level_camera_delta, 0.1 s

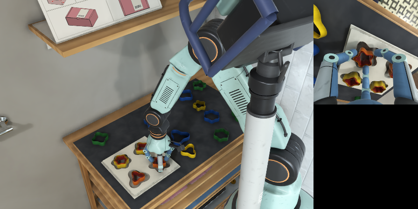R -15 920 806, 0 100 1, -82 1 -57, 49, tips 0 -33 147, 27 16 146, -28 16 147. Base. Camera 1823, -2 62 79, 100 3 0

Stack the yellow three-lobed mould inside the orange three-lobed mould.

R500494500t500500500i500500501m499500500 B500500500
